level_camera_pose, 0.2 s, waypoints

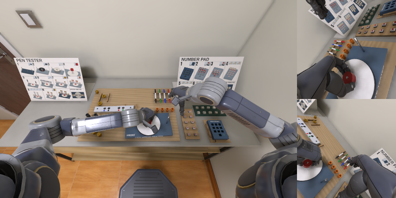R 138 462 330, 0 100 0, -34 0 94, 96, tips 15 -12 123, 21 106 124, 4 106 125, -13 107 122, -28 104 102. L -1 614 309, -1 100 0, -54 0 -84, 28, tips 21 -24 124, 24 -67 125, 5 -67 125, -10 -40 58, -21 -40 53. Base. Head 0 52. Camera 674, 0 79 62, 100 0 0
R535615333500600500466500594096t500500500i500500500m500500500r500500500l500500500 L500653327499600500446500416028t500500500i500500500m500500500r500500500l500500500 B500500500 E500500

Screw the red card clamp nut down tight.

L500653327500600500435500424013t494468489i498516495m500513495r500499499l500499499
